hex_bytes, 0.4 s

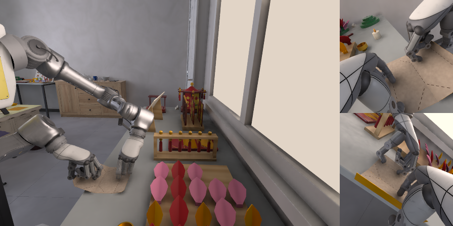R -291 401 537, 8 100 -1, 100 -8 -1, 26, tips 15 21 123, 17 81 124, 7 47 80, -11 44 72. L -181 407 585, -27 96 -1, 1 1 100, 26, tips 15 -21 122, 17 -81 124, 7 -47 80, -11 -43 71. Base. Camera 412, 1 27 96, 100 -2 0

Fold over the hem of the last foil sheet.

8037FE7F2800800800BE88008008008008008008008008008008008007F18027EC800800800B39800800800800800800800800800800800800800800800
